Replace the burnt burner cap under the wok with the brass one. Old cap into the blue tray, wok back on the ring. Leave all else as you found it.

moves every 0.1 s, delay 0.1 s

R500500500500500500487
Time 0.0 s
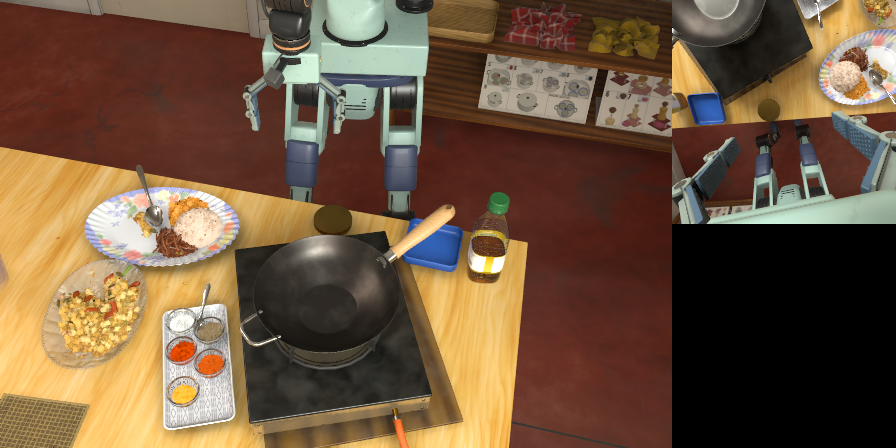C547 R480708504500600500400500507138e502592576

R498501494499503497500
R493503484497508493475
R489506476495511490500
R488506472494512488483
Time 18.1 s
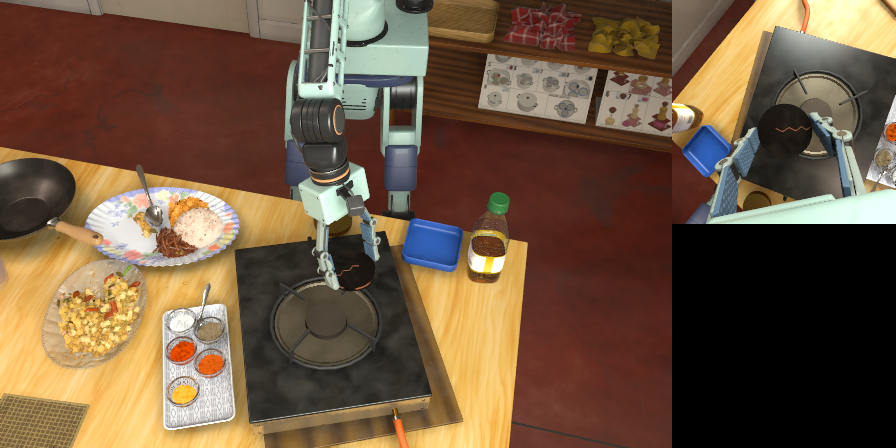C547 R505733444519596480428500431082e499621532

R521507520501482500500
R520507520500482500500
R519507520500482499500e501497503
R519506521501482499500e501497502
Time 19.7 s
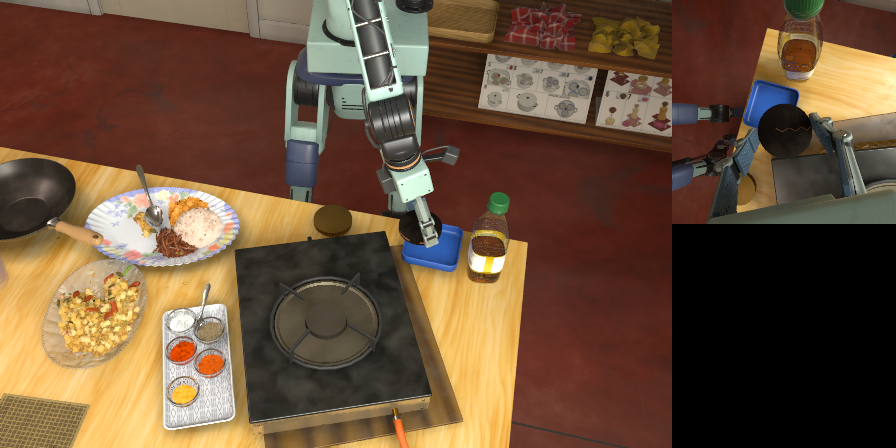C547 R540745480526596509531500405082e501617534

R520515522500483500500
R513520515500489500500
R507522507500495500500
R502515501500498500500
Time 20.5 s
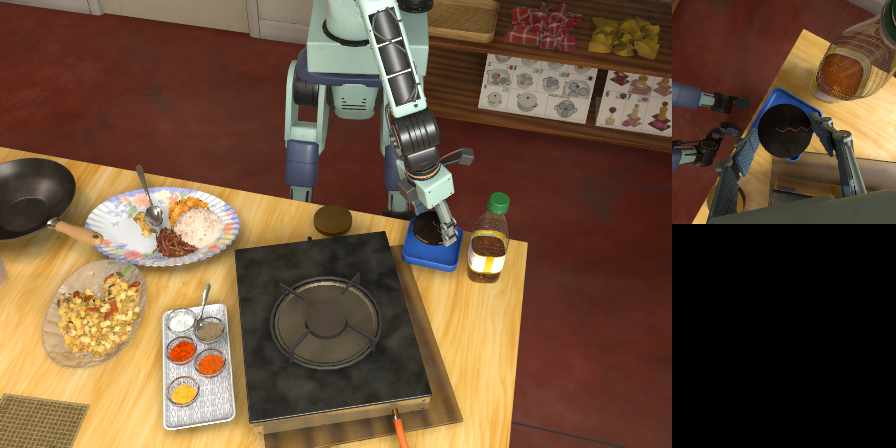C547 R547756488523596514551501414082e505623530

R502522503
R502527502500500499500
R501525501
R500521500
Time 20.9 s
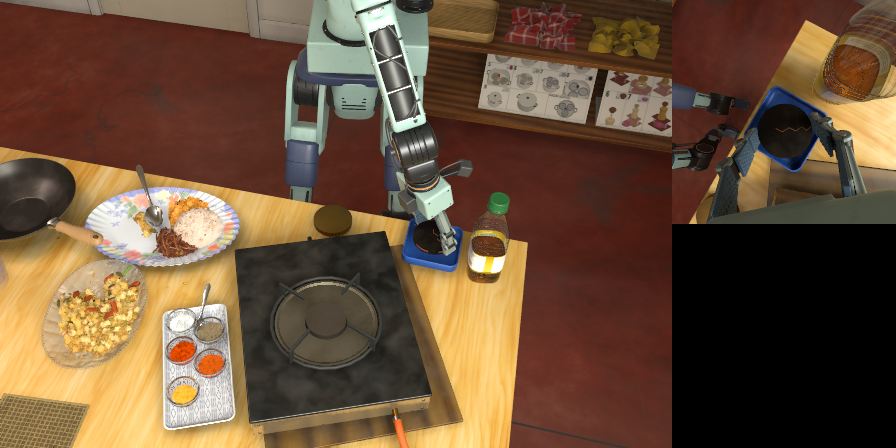C547 R548765488523596515551501414082e505627526

R500515500
R500507500
hold
hold
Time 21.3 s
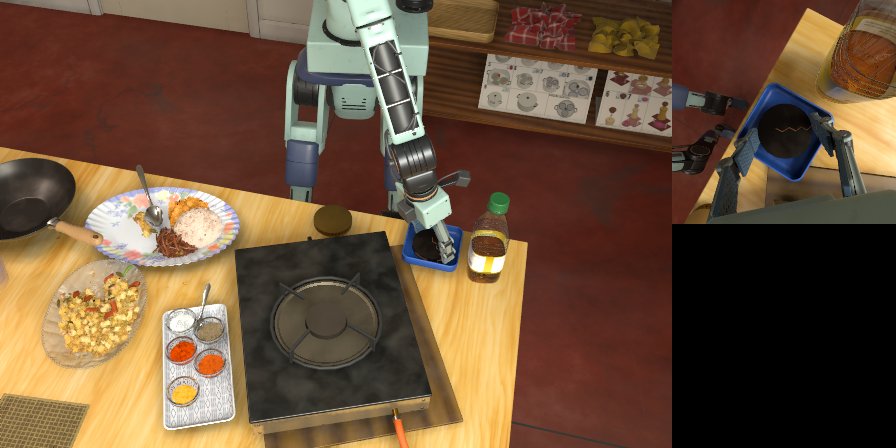C547 R548770489523596514551501414082e505632523

R500501500500500500513
hold
hold
hold
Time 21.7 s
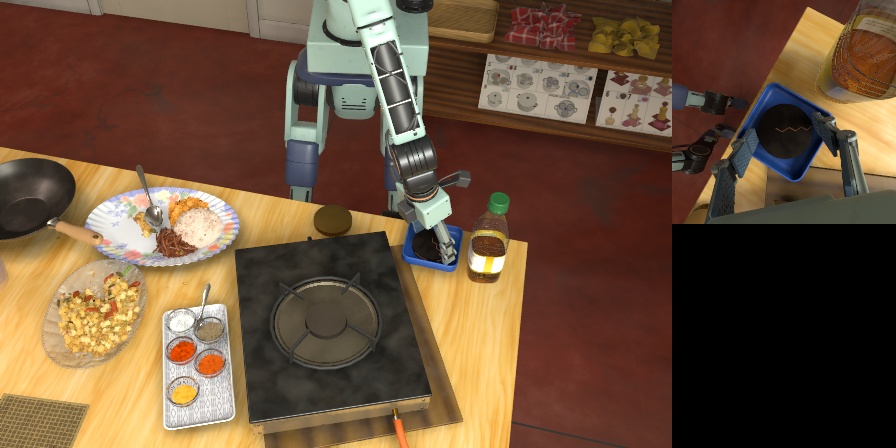C547 R548770488523596514551501414094e506632523

hold
R500500500
R500493500
R500479500e502485510
R499466500500503500500
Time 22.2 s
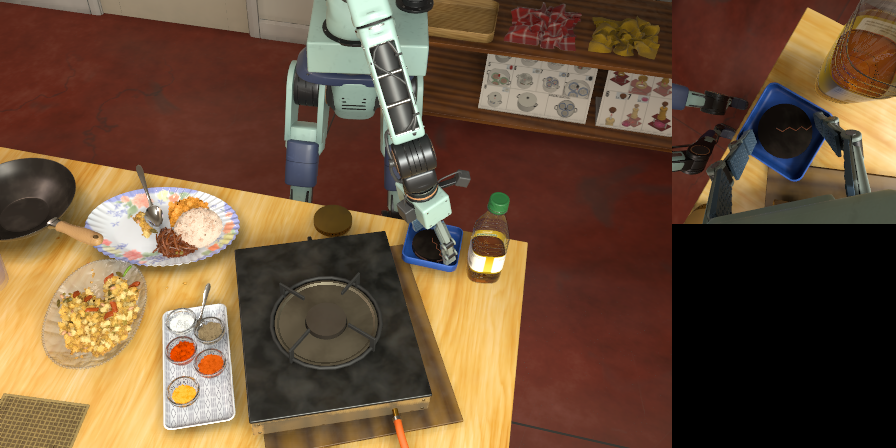C547 R548769488523596514551501414095e505631524

R499458501500506499500
R492463503500510499500
R479479508500515499500
R469491511501518498503
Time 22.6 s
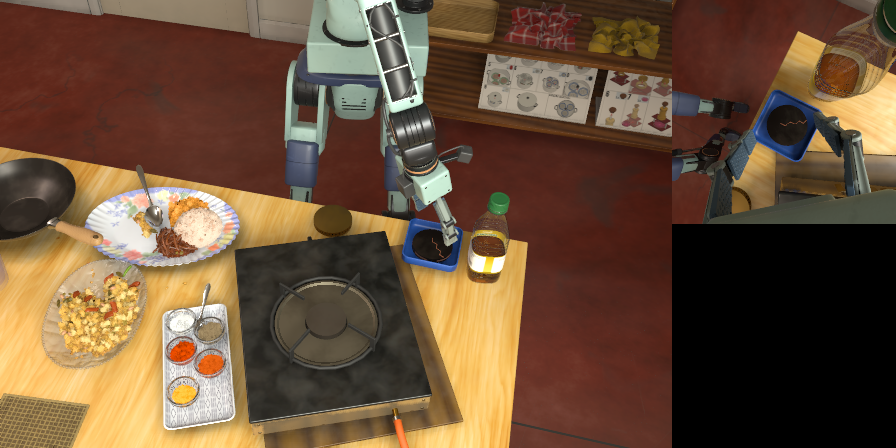C547 R547753489525596511543500410095e504620532

R464496513501518498500
R462498513500518499500
R462499514500518499500
R461500515501518498500
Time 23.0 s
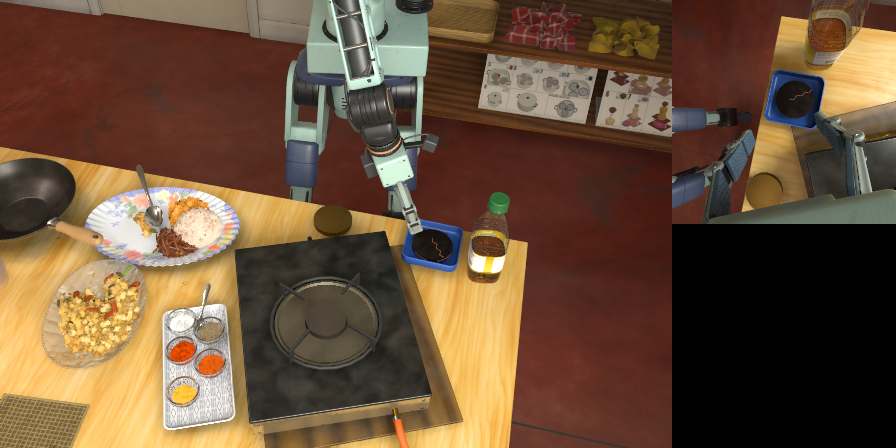C547 R531751495529595504516499401098e494613541

R459501515501519498500
R459500515500519499503
R460500515500518499500
R461501515500518499500
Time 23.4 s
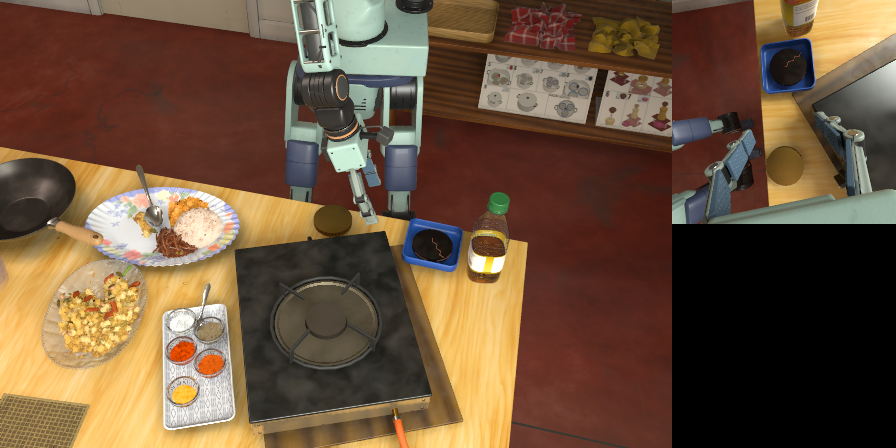C547 R514751501532595495487499401099e482609549

R460502514501518499500e482496518
R467508512501515499500e483501511
R480517508500509499500e482510499
R491518503500504500500e486512493
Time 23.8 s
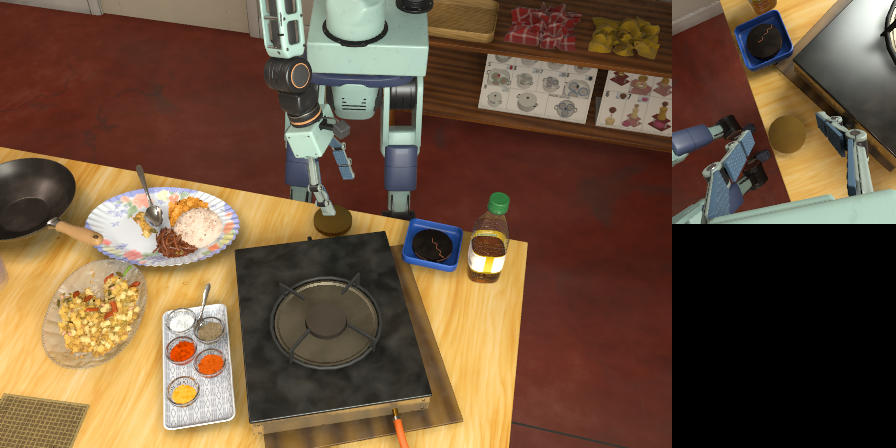C547 R497752507532594487462500407101e473609557

R498510501e494506495
R500502500
hold
hold
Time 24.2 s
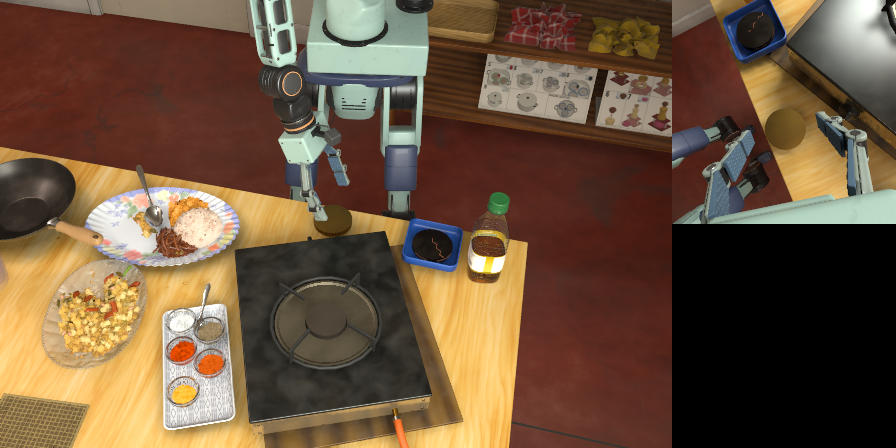C547 R495757508532594486459500409101e469612555

hold
R501510502
R501520503
R501526502
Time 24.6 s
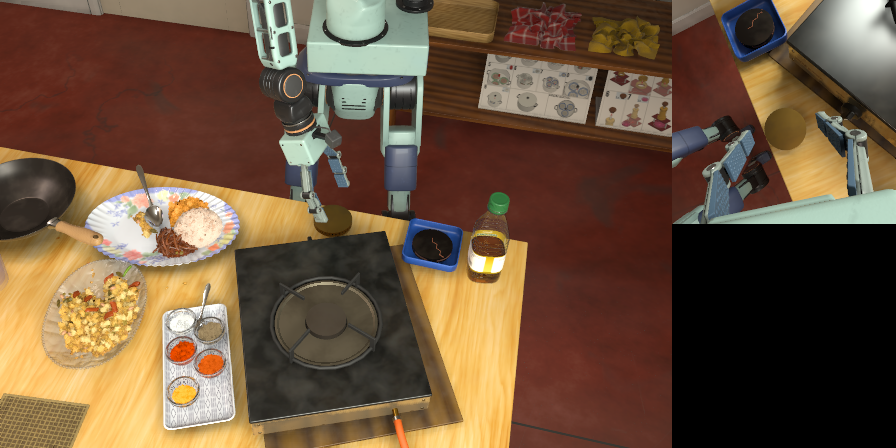C547 R496760509531594486459500409101e468613554

R500527501
R500523501
R500517501
R500509500
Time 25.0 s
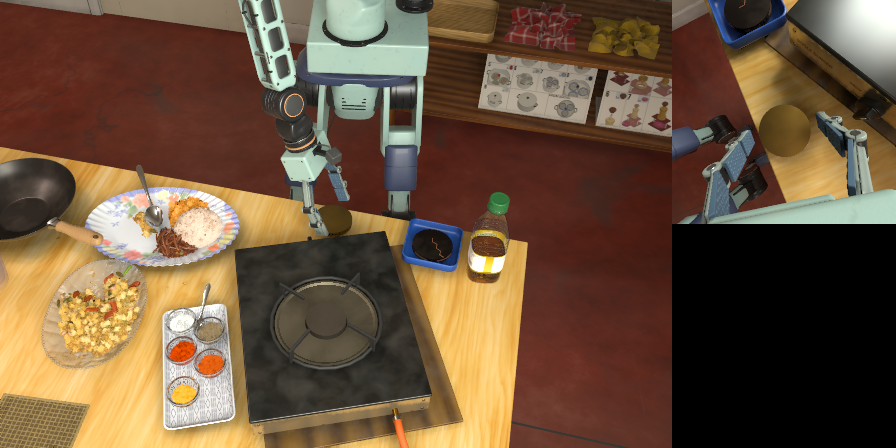C547 R496771509532594486459500409101e462622548

hold
hold
R500499500500500501460
R500500500500500501460
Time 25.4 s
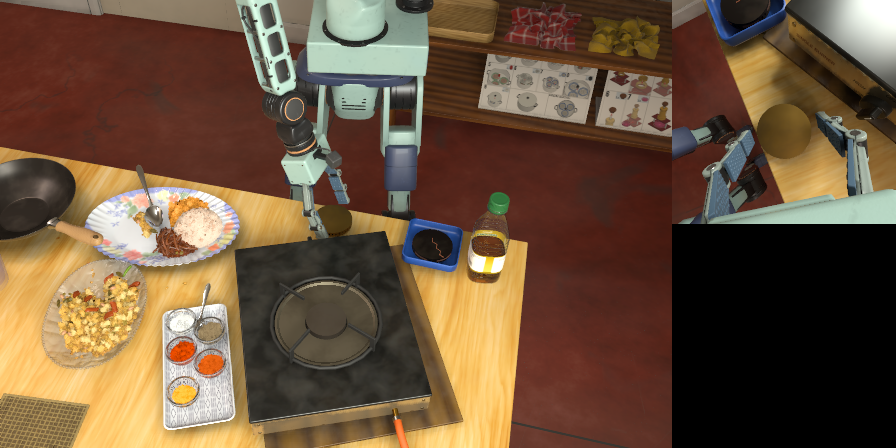C547 R496772509531594486459500409101e461624547

R500500501500501500460
R500500501501501499460
R500500500500500500460
R500500499500499500490
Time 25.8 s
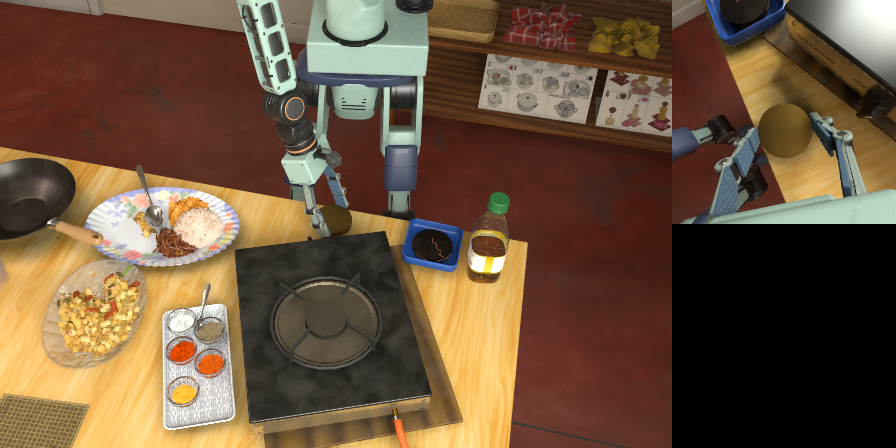C547 R495772509531594486458500409082e461624547

R500500500500500500490
R500500500500500500490
hold
hold
hold
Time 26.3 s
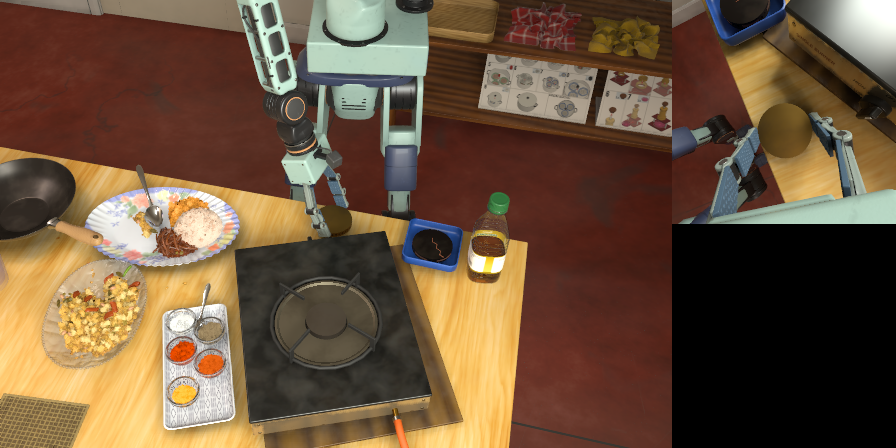C547 R496772509531594486459500409082e461624547

hold
R500490500
R500479498500501500500
R500469489500505500500
R500463477501509500500
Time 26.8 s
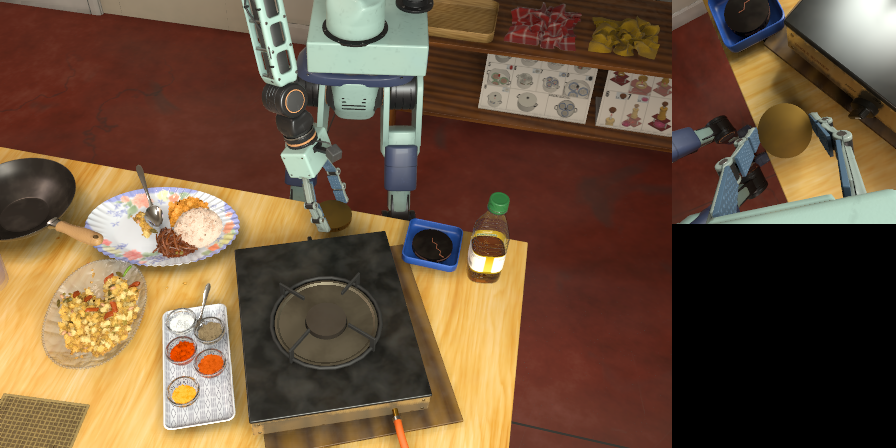C547 R495766508531594485457500410082e463620549

R499462467501513500500
R499465462500516500500
R499466460499517500500
R499466459500516500500
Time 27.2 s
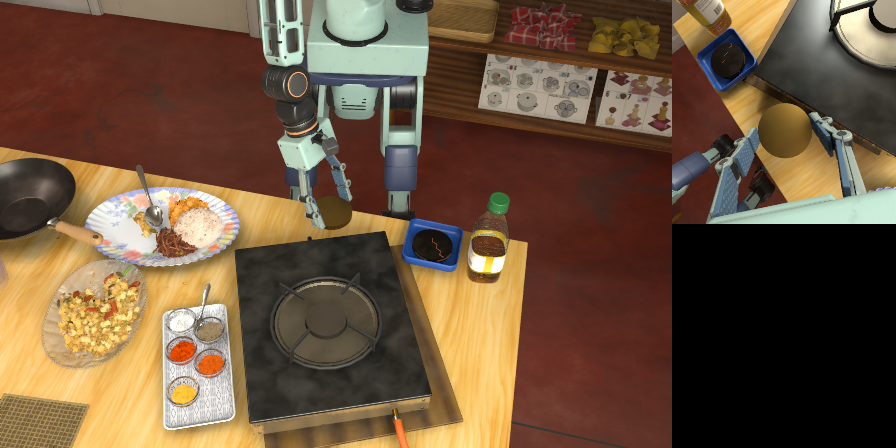C547 R495750494527594480439500420082e477609552

R498466458500516500500
R498468457500517500500
R498473455499518500500
R499478452499518500500
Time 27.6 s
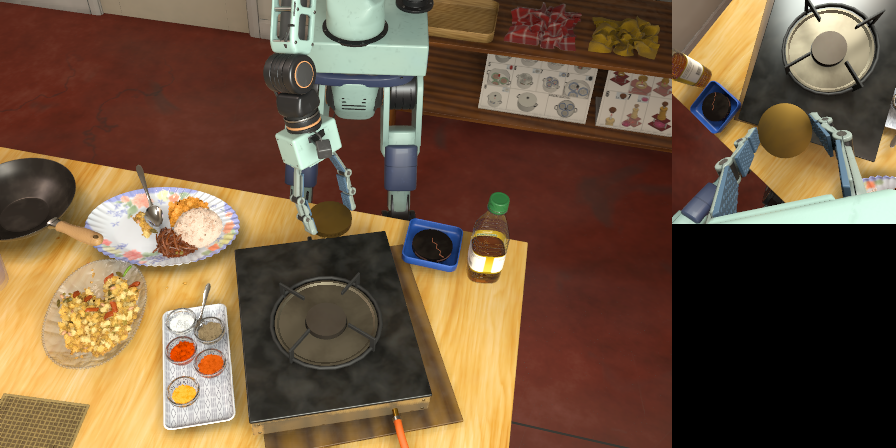C547 R494736475521594474421501438082e489605552

R499484450500517500500e524509480
R498490449500517501500e523515476
R498495448499517501500e519519474
R498499447499517500500
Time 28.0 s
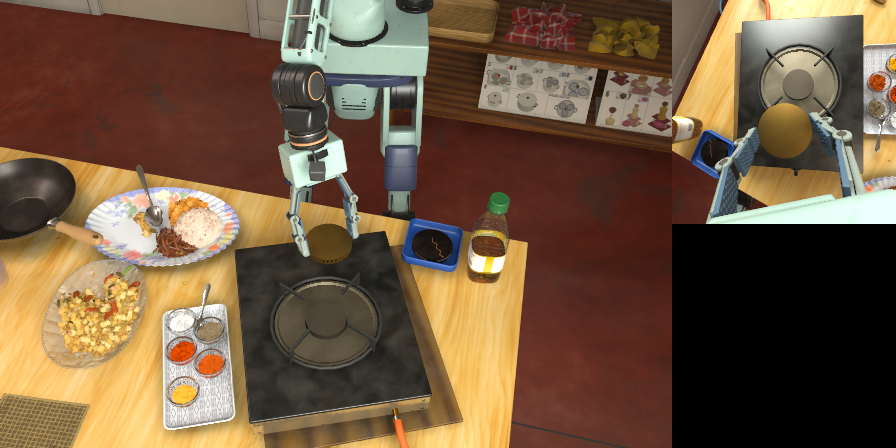C547 R494729453514595470408501461082e499609544

R498503448499517500500
R498509453499515501500
R499516470499509501500
R499521487499504500500
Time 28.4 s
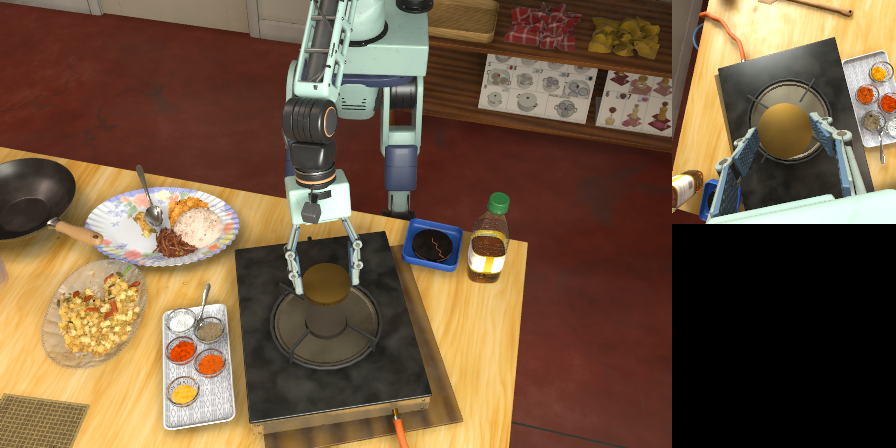C547 R493732432506595468402501483082e506621531

R498515498
hold
hold
hold
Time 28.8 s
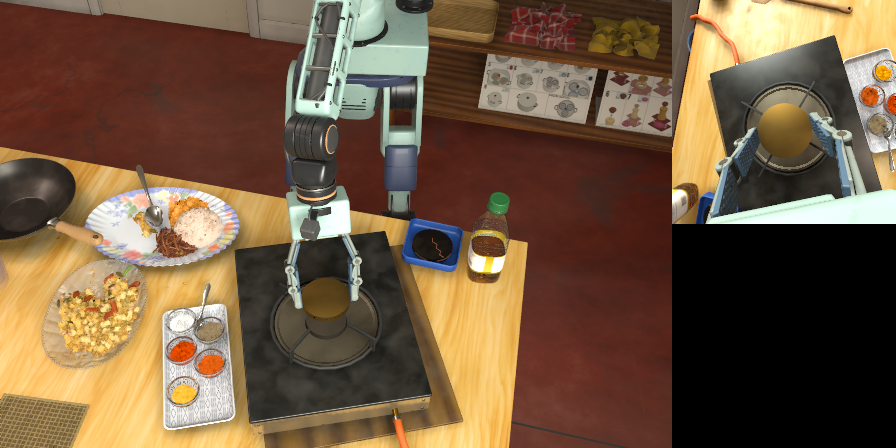C547 R493737430506594467401501485082e506626527

R500508501
R500517501
R499523501500500501500
R499523500502500501500
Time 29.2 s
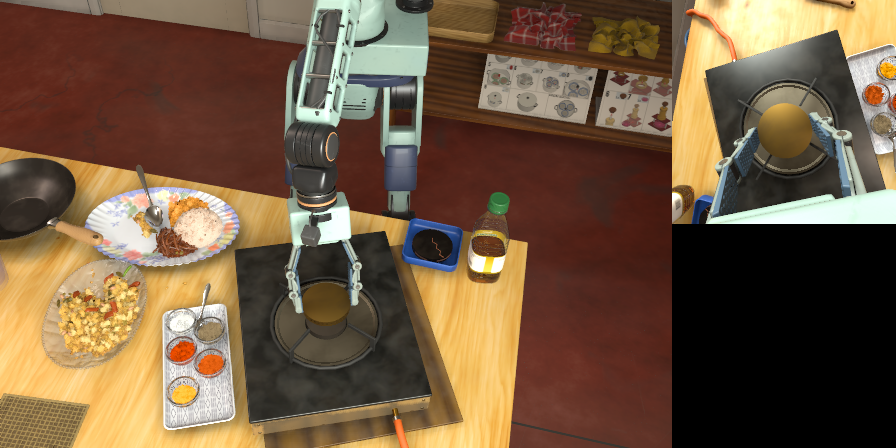C547 R493742431506594467401501485082e506628526

R501519499506500501500
R501513497508500501500
R501509498505500501500
R500508500
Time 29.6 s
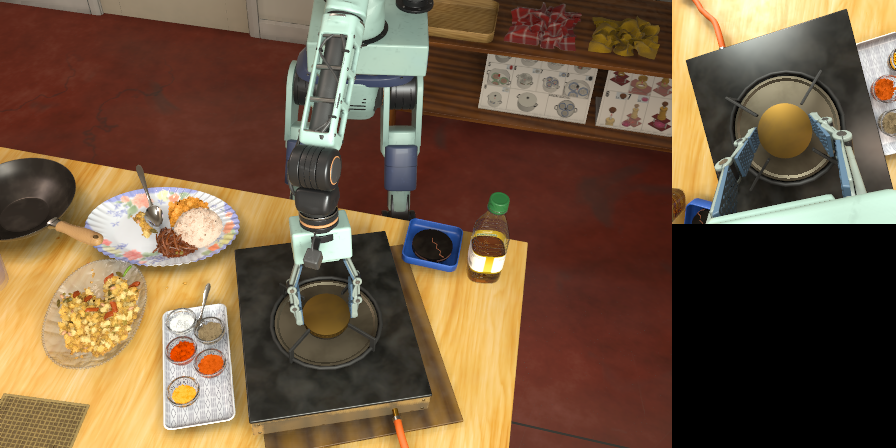C547 R493749430504597476401500485082e507636521

R499504502
R499502504
R499503504498500500500
R499504504495500499500
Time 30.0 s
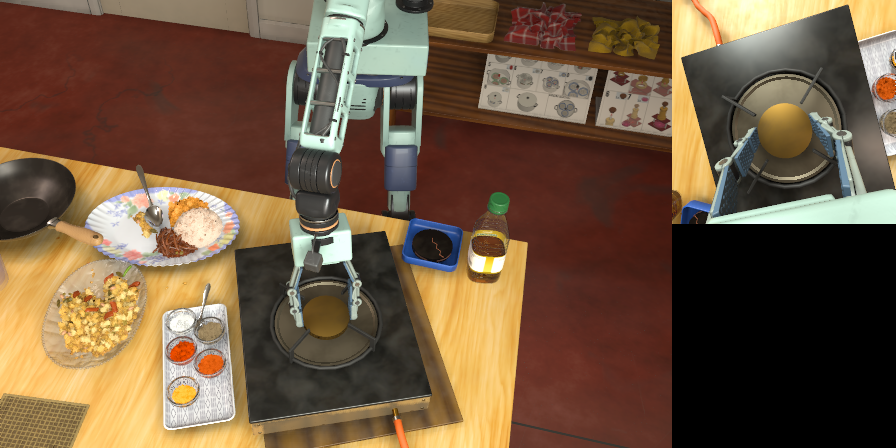C547 R493751431504597474401500484082e507637521

R500504503495500499500
R500503501497500500500
hold
hold
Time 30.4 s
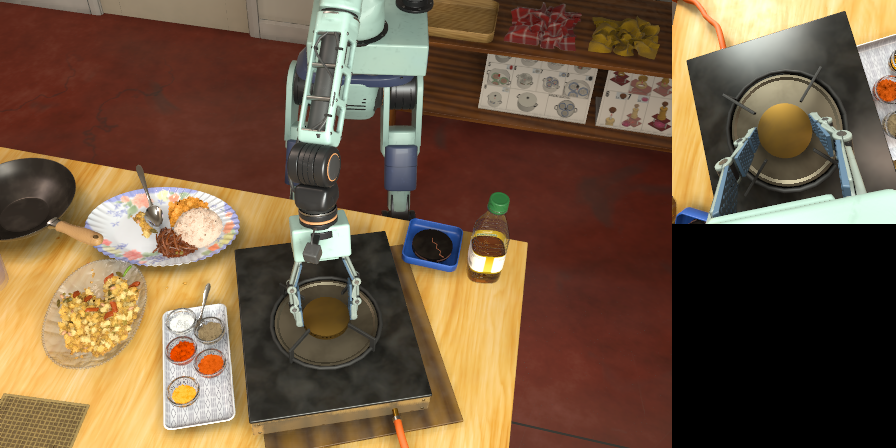C547 R493751431505594467401500485082e505633523

R500502500501500500516
hold
hold
hold
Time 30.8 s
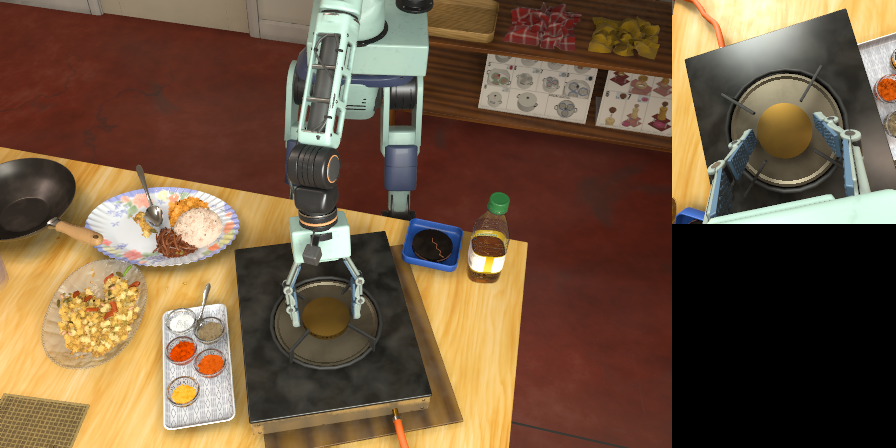C547 R493752431505595468401500485098e505633523

R500498500
R500486500
R500471500
R500457500500501499500
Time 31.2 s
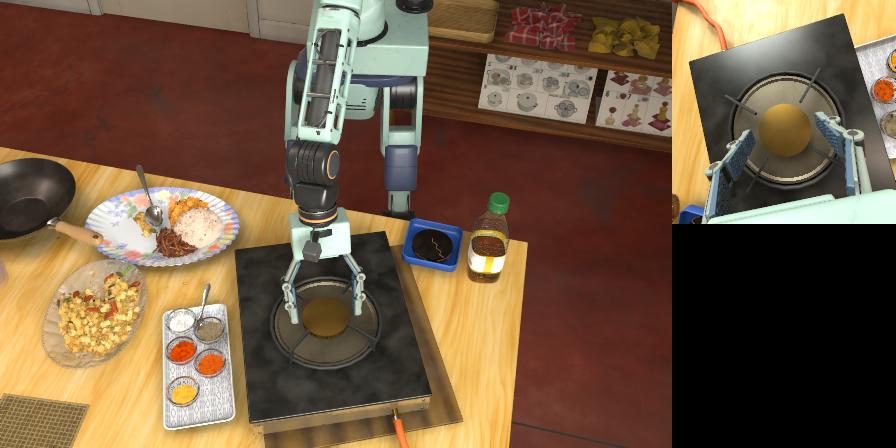C547 R493748431505595468401500485098e505632523

R497453502499503498494
R484466513498508497500e497475519
R469484526498513495491e488476521
R460497533497515494500e478479521
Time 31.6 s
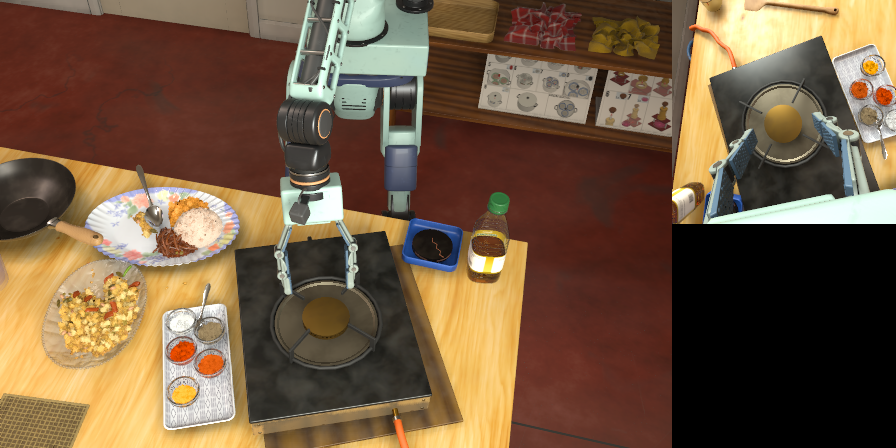C547 R488732435505594465400503493090e505622530

R457502535497515494496e473482521
R458504535497514494500e472485520
R458504535497514494497
R458505535497515494500
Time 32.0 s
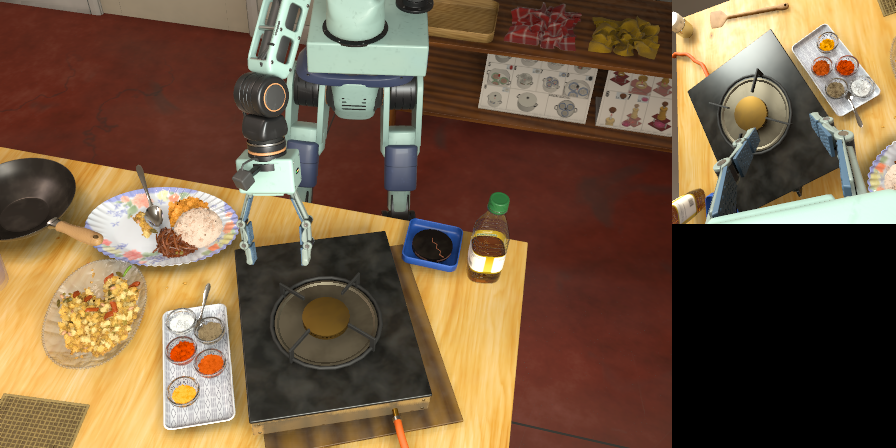C547 R470732450505591459402512515083e494613540

R458505535497515493496
R458505535497515493500
R457504536497516493497
R458504536497516493500
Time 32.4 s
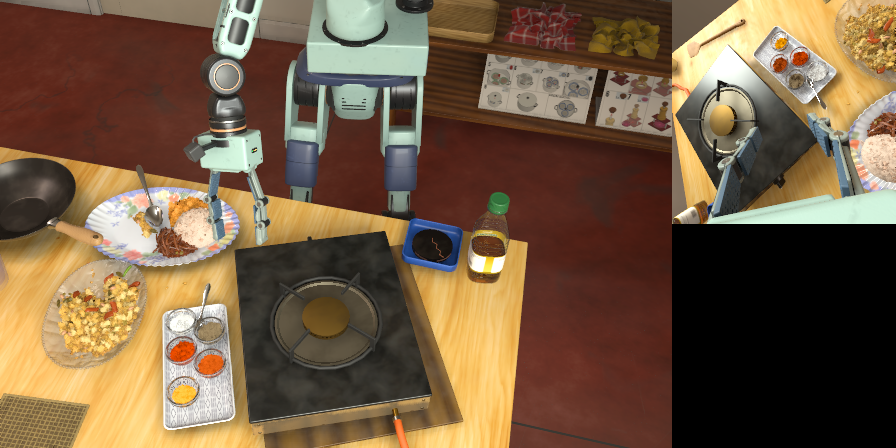C547 R451734466504588453410523536076e480609550

R458505535497516493496
R458505534497516494500
R458505535497517494497
R459504535496516493500e478502522
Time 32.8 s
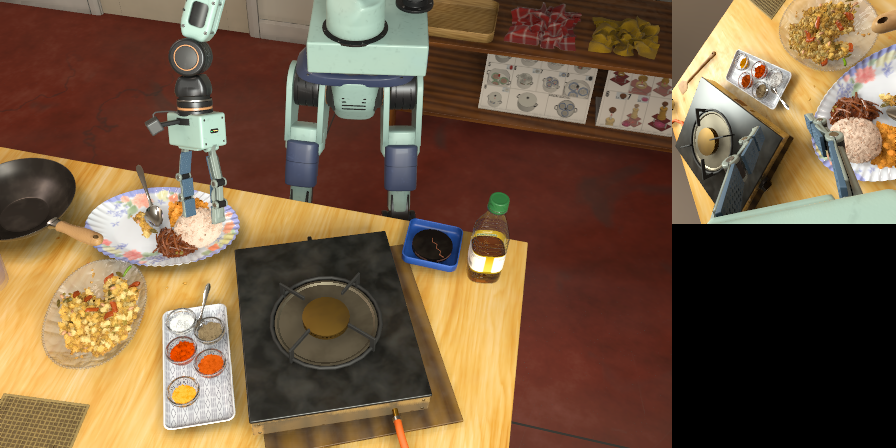C547 R433736481500586448424534556068e467609561

R459505535496516493496e480504521
R458505535497517493500
R457504535497517493497
R457504535496517493500
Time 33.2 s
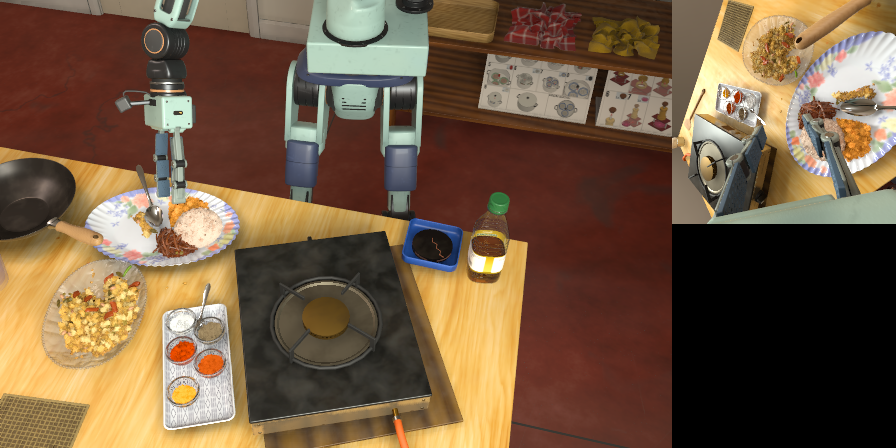C547 R415738497496583444445545570061e458610571

R458505536496517493496
R458505535497517494500
R458504534497516494497
R458505535496516494500
